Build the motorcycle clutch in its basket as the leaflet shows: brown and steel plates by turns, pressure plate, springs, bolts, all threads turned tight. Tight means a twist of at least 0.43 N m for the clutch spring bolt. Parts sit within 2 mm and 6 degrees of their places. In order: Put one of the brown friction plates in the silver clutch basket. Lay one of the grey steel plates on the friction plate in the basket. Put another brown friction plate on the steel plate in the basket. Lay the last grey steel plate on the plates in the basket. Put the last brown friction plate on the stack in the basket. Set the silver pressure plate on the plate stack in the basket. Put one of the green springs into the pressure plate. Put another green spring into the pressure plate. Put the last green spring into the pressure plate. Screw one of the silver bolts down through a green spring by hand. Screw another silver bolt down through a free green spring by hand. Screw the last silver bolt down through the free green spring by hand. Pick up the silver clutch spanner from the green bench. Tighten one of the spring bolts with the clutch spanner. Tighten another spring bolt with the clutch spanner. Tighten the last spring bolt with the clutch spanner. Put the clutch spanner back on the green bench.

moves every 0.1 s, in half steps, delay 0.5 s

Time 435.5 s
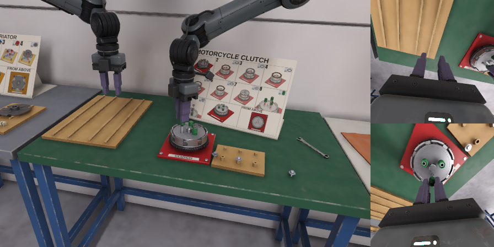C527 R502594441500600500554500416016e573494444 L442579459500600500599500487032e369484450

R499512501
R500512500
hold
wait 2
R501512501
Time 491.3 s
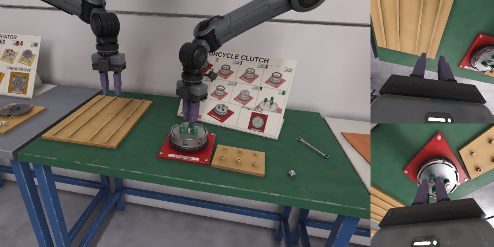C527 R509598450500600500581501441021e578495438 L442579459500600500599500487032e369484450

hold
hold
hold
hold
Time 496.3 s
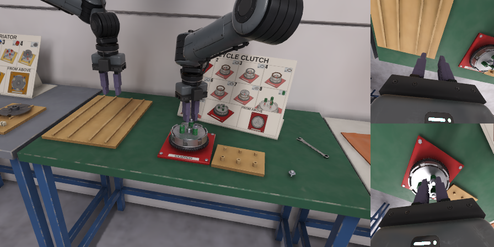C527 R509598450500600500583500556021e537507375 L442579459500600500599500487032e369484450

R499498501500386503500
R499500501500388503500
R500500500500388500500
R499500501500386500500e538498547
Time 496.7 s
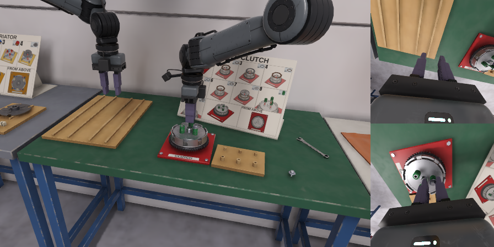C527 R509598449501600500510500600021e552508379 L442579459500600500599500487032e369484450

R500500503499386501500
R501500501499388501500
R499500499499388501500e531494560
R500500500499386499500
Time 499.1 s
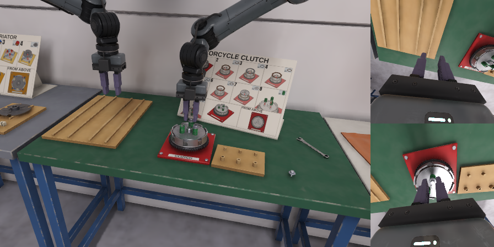C527 R509598450500600500598500479021e577490447 L442579459500600500599500487032e369484450

hold
R497500500500538500500
R497500500500576500500
R497500500500598500500e510526451
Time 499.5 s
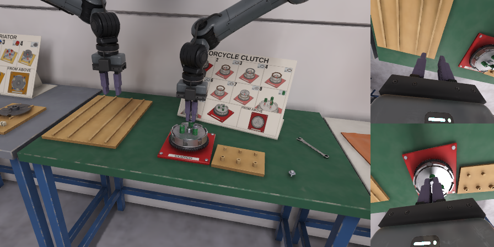C527 R509598449500600500598500479009e577491447 L442579459500600500599500487032e369484450

R497500500500608500500
R497500500500614500500
R497500500500616500500
R499500499501616501500
R499500499501618501500
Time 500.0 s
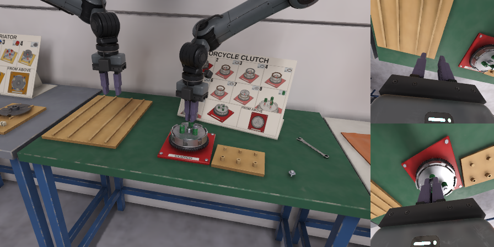C527 R509598449500600500583500444009e578493442 L442579459500600500599500487032e369484450

R499500499499616501500
R499500499499616501500
R497500497500616500500e481516429
R497500497500616500500
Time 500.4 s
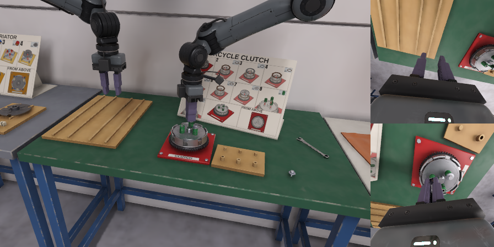C527 R509598450500600500512500401009e579500429 L442579459500600500599500487032e369484450

R499500496499616501500
R499502496500616503500
R496502496500616503500
R496502496499616501500e466506446
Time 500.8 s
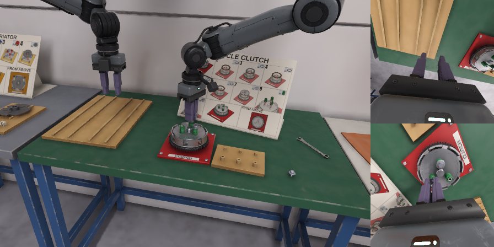C527 R509598450500600500431500428009e577505412 L442579459500600500599500487032e369484450

R496502496499616501500
R496502496499616501500
R496502496500616503500
R494502497500616503500
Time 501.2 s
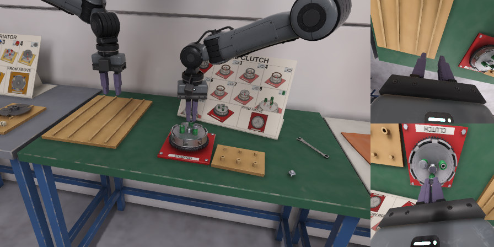C527 R509598450500600501400500507009e571507397 L442579459500600500599500487032e369484450

R494502497500616503500e452500469
R494502497500614503500
R494502497500616503500
R494502497500616503500
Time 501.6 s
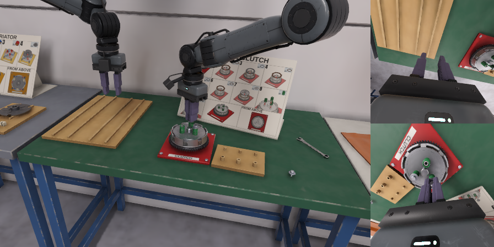C527 R510598450501600500442500582009e563508386 L442579459500600500599500487032e369484450

R494502500499616501500e431494481
R494502500499616501500
R494502500501616501500
R494502500501612501500e412482491
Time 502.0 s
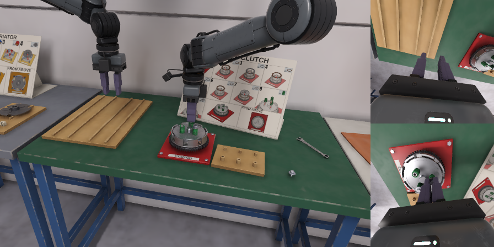C527 R510598450501600500526500597009e553508379 L442579459500600500599500487032e369484450

R496502499500592500500
R497502500500568500512e463490500
R497502500499538501500
hold
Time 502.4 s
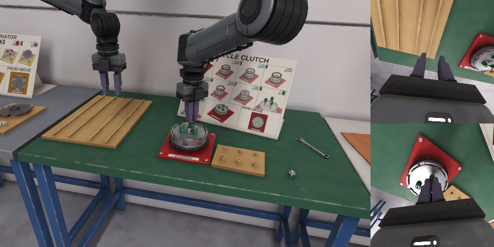C527 R509598450500600500591500541009e538507375 L442579459500600500599500487032e369484450

R497502500501502501500
R499500499500494500500
R500500497500464500500e516504499
R501500501500430500500
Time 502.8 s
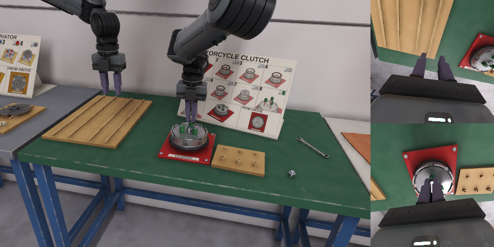C527 R509598450501600500598499481009e525504375 L442579459500600500599500487032e369484450

R501500501500406500500
R501500501500392500500
R500500500500386500500e582512506
R500500500499386501500
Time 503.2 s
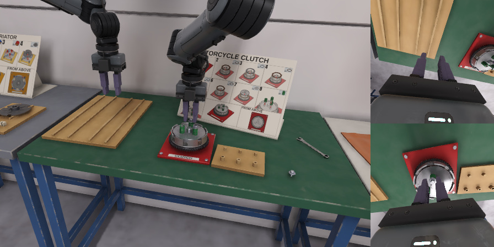C527 R509598449500600500599500485021e524504375 L442579459500600500599500487032e369484450

R501500499499386501500
R499498501500386503500e562502517
R500500500500386503500
R501500501500386500500
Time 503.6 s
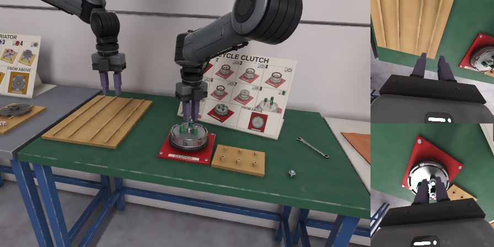C527 R509598450501600500589500546021e536507375 L442579459500600500599500487032e369484450

R497500500499386501500
R499500501499388501500
R500500500499388501500
R500500500499386501500e539498546
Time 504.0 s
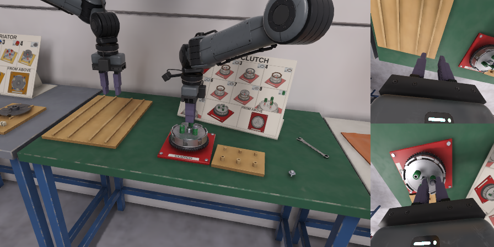C527 R509598449501600500510500600021e552508379 L442579459500600500599500487032e369484450

R499500501499386501500
R501500501500388500500
R499500499499388501500
R500500500499388501500
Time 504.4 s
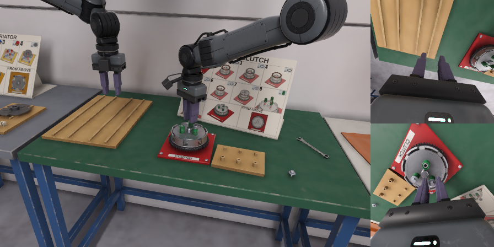C527 R509598449501600500438500578021e562508386 L442579459500600500599500487032e369484450

R499500501499386501500e526488572
R500500503500386500500
R500500503500388500500
R499500499499388499500
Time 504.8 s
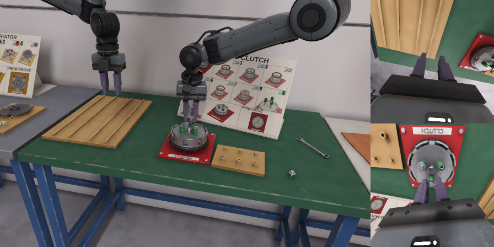C527 R509598449501600501400501491021e571507397 L442579459500600500599500487032e369484450

R500500500499386499500
R499500501499386501500
R500500500499388501500
R500500500500388500500e495468572
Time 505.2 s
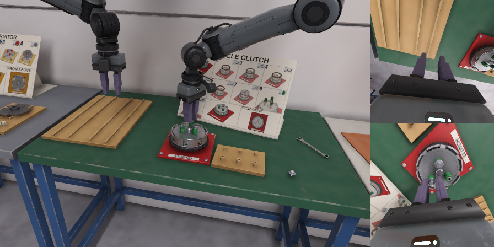C527 R509598450500600501444501417021e577505412 L442579459500600501599500487032e369484450

R500500500500386500500
R499500501500390500500
R500500500500408500500
R500498500500432500479
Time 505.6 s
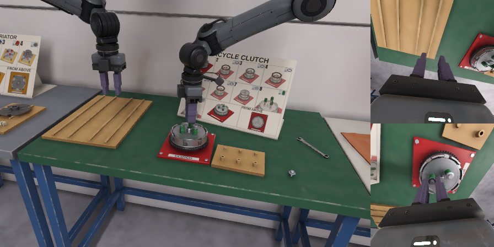C527 R509598450500600500528500404021e579500428 L442579459500600501599500487032e369484450

R501500499499464499500
hold
R500500500500500500500
hold
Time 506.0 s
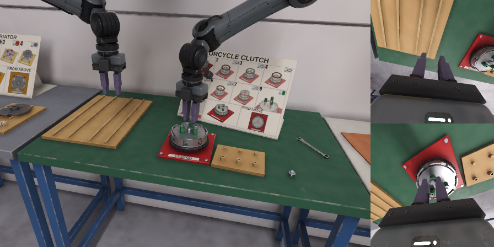C527 R509598450500600500590500457021e577493443 L442579459500600500599500487032e369484450

hold
hold
hold
hold
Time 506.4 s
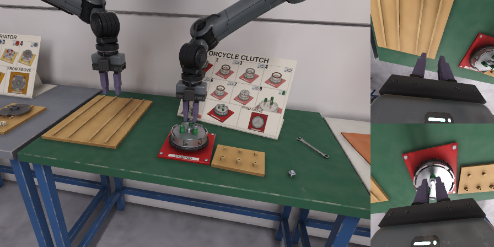C527 R509598449500600500598500479021e576490447 L442579459500600500599500487032e369484450

hold
R497500500500536500500
R497500500500576500500
R497500500501598501500
R497500500501610501500e512528444
R497500500499614501500
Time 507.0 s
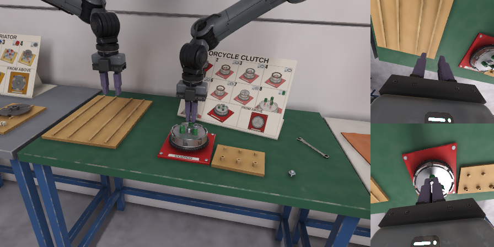C527 R509598449500600500598500479009e576490447 L442579459500600500599500487032e369484450

R497500500499616501500
R499500499500616500500
R499500499500616500500
R499500499501616501500
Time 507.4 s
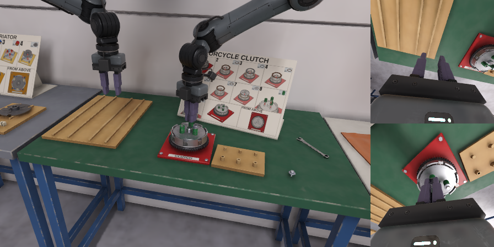C527 R509598450500600500570500429009e578494440 L442579459500600500599500487032e369484450

R499500499501616501500
R497500497499616501500
R499500496499616501500e478516429
R499500496499616501500
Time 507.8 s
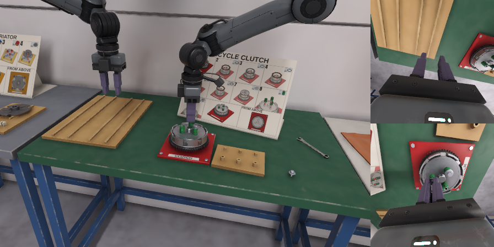C527 R509598450500600500490500401009e578501425 L442579459500600500599500487032e369484450

R499500496499616501500
R496500496499616501500
R496500496500616500500
R496500496500616500500
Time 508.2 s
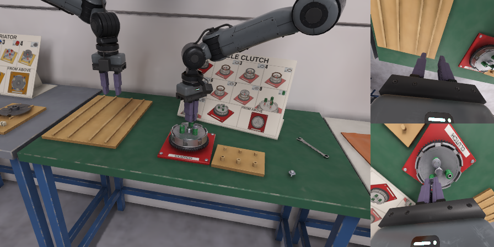C527 R509598450500600500416501445009e575506409 L442579459500600500599500487032e369484450

R496500496500616503500e462502453
R496500496500614503500
R494500497500614503500
R494500497500616503500
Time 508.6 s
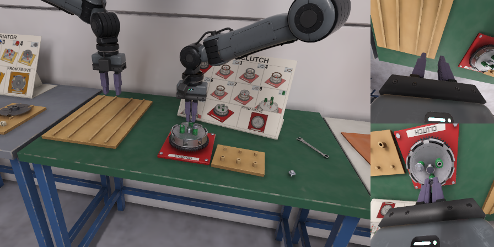C527 R509598450501600500404501529009e569508394 L442579459500600500599500487032e369484450

R494500497500616503500e448498470
R494500497501616501500
R493500499501616501500
R494500500500616503500
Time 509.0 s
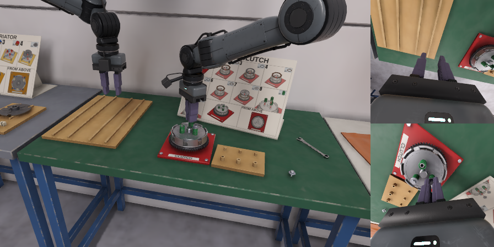C527 R510598450501600500461500592009e561508385 L442579459500600500599500487032e369484450

R494500500500616503500e422492484
R494500500500616503500
R494500500501610501500
R496500499500592500500e429484499
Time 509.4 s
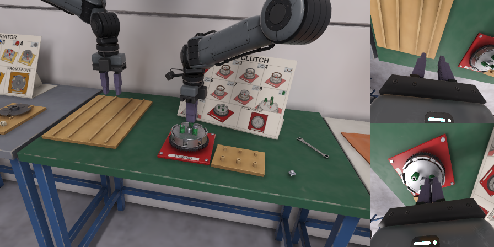C527 R510599450501600500547499589009e550508378 L442579459500600500599500487032e369484450

R497500500499570501512e467492501
R497500500499538501500
R497500500500512500500
hold
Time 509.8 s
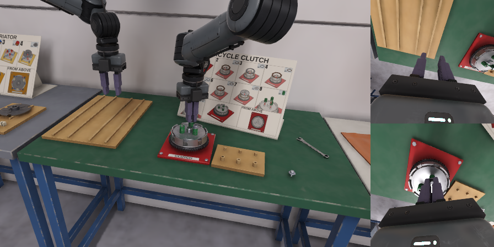C527 R509599450500600500598500521009e534506375 L442579459500600500599500487032e369484450

R500500500500494500500
R500500500500464500500e513502499
R500500500500430500500
R500500500500404500500
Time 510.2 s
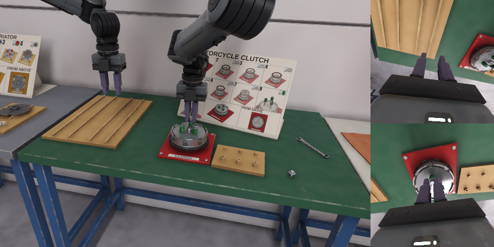C527 R509599450500600500598500479020e524504375 L442579459500600500599500487032e369484450

R501500501500390500500e582516503
R501500501499386501500
R501500499499386501500
R500500500500386503500e568504515
